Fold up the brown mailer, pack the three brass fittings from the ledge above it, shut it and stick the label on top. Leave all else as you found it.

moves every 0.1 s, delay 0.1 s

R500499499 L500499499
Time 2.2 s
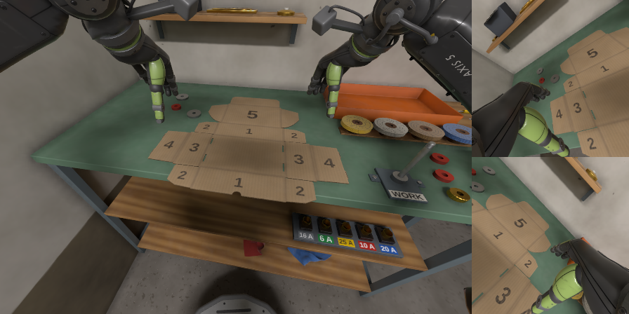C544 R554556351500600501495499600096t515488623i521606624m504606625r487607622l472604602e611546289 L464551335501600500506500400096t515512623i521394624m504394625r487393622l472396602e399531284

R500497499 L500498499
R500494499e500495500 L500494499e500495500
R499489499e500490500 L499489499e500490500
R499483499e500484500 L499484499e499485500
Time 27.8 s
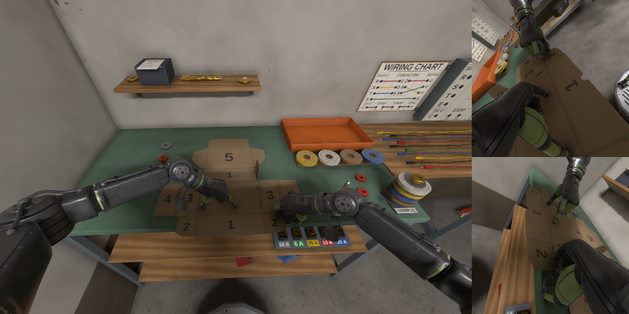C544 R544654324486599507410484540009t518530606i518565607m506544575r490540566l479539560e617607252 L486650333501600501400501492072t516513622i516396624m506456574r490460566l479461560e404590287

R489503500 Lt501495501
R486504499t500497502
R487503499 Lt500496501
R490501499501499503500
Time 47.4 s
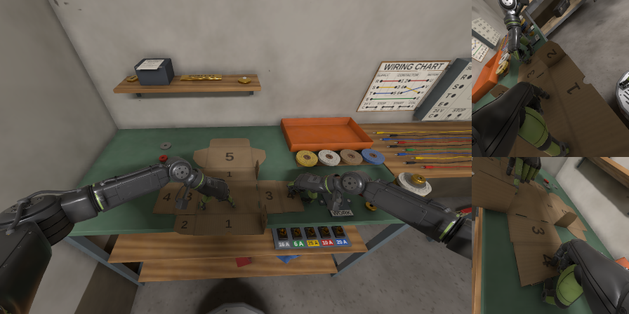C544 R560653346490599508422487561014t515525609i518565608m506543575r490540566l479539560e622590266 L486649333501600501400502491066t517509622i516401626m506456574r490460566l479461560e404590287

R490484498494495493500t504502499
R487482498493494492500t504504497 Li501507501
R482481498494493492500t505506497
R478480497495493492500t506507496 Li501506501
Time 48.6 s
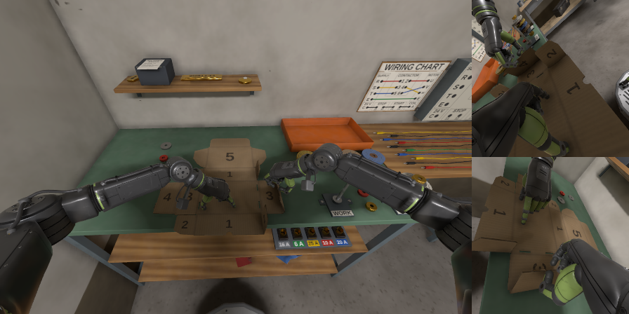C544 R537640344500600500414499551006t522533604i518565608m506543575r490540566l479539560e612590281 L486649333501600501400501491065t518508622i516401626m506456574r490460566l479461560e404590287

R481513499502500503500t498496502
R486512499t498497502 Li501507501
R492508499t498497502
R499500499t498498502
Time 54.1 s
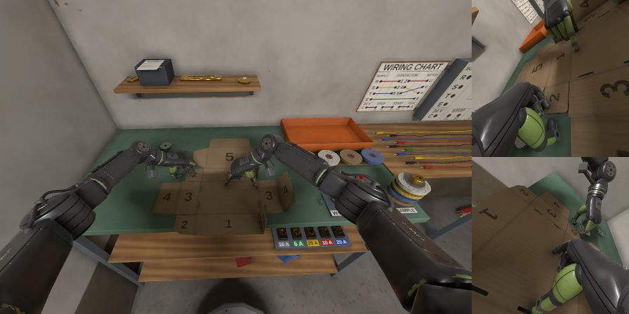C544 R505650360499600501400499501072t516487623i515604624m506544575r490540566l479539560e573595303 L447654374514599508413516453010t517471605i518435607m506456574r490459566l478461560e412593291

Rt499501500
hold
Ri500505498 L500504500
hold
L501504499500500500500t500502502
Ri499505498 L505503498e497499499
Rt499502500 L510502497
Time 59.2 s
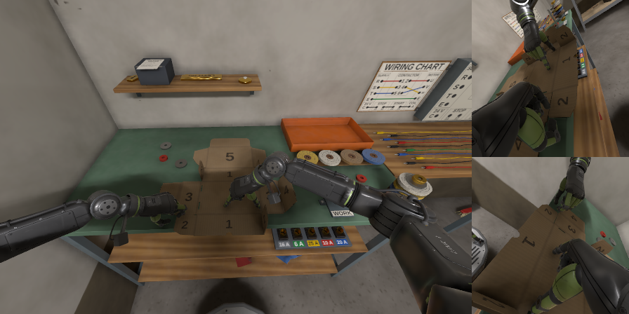C544 R506650334502600500400502501072t515488623i515605624m506544575r490540566l479539560e591597293 L449651320514599508413516453011t517472606i518435608m506456574r490459566l478461560e376581253

R502514498 L501507500
Rt500501500 Lt501500501
L500505500
Lt502501502
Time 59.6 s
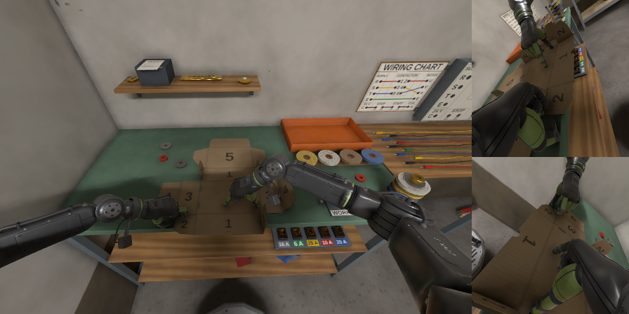C544 R506650336500600501400500501073t515487623i514605624m506544575r490540566l479539560e590598294 L449654321514599508413516453010t516470605i518435608m506456574r490459566l478461560e376583255

L501505500
Rt500502501 Lt501502503
Lt501502503
L504505501
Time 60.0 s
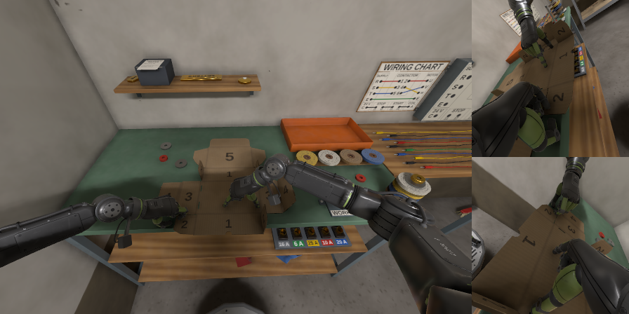C544 R506650335499600501400499501073t515487622i515605624m506544575r490540566l479539560e590598294 L448654321513599508413516453009t517470605i518435608m506456574r490459566l478461560e376583255

Rt501503501i502500500 L507505503
L510505503t501502503
L512505501
L512503500501501498500t501503503
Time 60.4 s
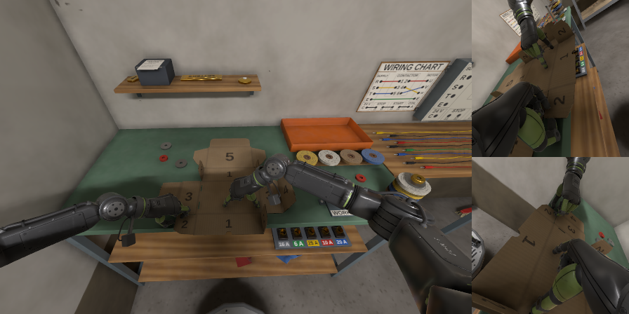C544 R506650336500600501400500501073t515487623i515606623m506544575r490540566l479539560e590598294 L451654322513599508413515453010t517471606i517435608m506456574r490459566l478461560e377584256

L510500499502501495500
Rt500504501i501499500 L509496499503500492500
R502514498i501498501 L509491500503500491500t503499501
Rt500505501i501497501 L511486499503500493500
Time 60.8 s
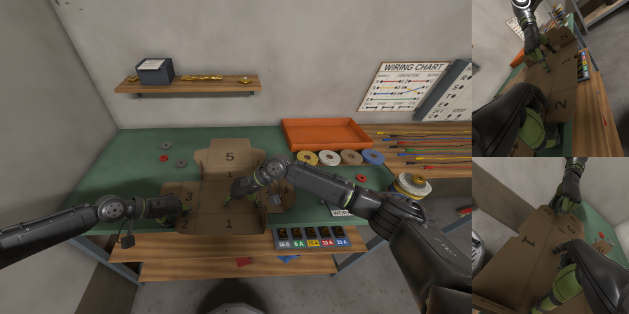C544 R506650335499600501400499501073t516486622i516605623m506544575r490540566l479539560e591598293 L453652322521597512415524454016t515476610i517435608m506456574r490459566l478461560e377584254

Ri501495502 L513482500502500495500t505495497
Rt500506502i501494502 L516480500t506492496
Rt499506501i501493502 L521480500t506489494e501494508
Rt500506501i501494501 L524483500t505488494e502494511
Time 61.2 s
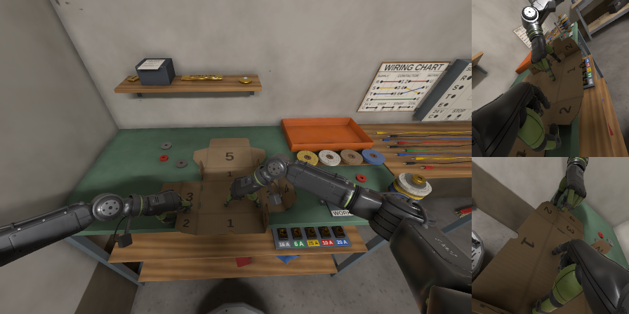C544 R506650336499600501400499501071t514487622i515601625m506544575r490540566l479539560e591598294 L456645322524596514415528455018t516478610i517435608m506456574r490459566l478461560e376583254

Rt501505501i502496501 L525485501t504488494e504496513
Rt502504501i502496501 L528491501499500501500t503488496
Ri503495502 L529497501
Rt503504501i503494502 L529502501499500502500t500497502
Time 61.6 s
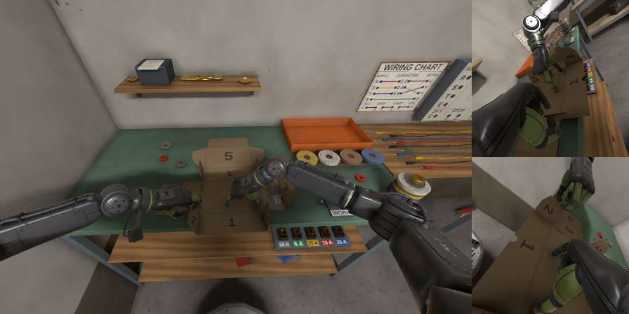C544 R506650336498600502400498501068t513489623i514600625m506544575r490540566l479539560e590598294 L467639322523596513415527454003t521464600i517435608m506456574r490459566l478461560e378581261

L528506501499500502500t499502505
Ri503493502 L528509501498500502500t498504504
Rt503503501 L525514500498500503500t498505503
Ri503492502 L519519500498500504500t498505503
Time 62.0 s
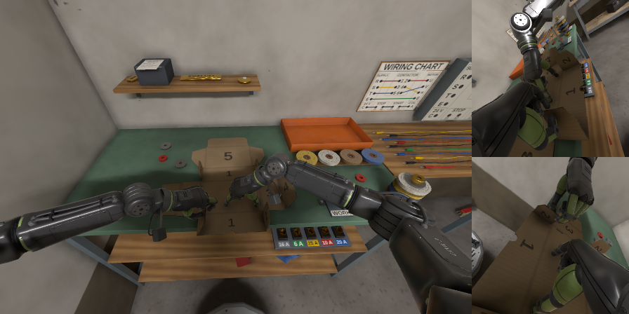C544 R506650336498600501400498501068t514489623i515600625m506544575r490540566l479539560e590598293 L478643322520598510414522454006t519467605i517435608m506456574r490459566l478461560e385588268

L512522500499500505500t499504502
L506521500499500504500t499504502
L501518500498500504500
L498512500i500502499
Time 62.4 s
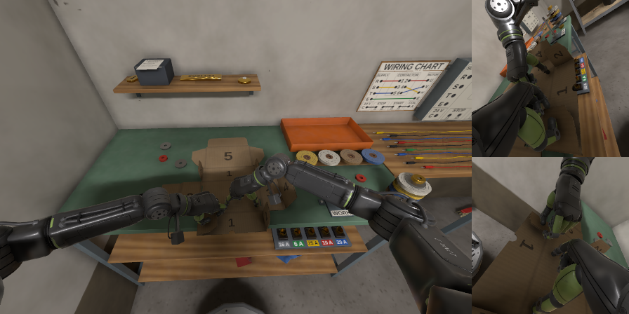C544 R505650336498600501400498501068t515488623i515599625m506544575r490540566l479539560e590598293 L482651322514599508413516453009t518469605i517433609m506456574r490459566l478461560e389592271

Rt503503501 Lt499505503
L495488500t500505504
L492468500500500500500t500506504i501504497
Ri503493502 L485454502i501505498
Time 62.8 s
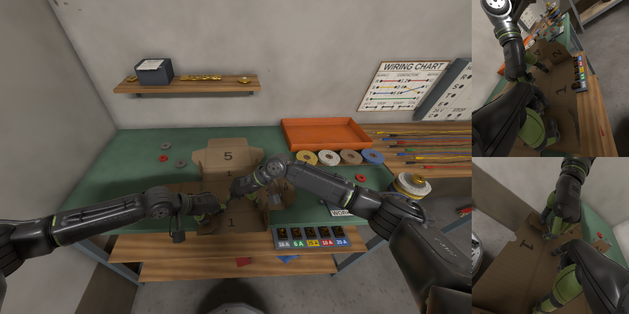C544 R505650336498600501400498501068t515488623i515599626m506544575r490540566l479539560e590598293 L480646322512599507413514453012t517473607i517434608m506456574r490459566l478461560e388590272

Rt503504501 L477453503500499500500t500499500
L467465508t500498499i500500501
L458483515500498499500t500497499
L452496521500497499500i499498501
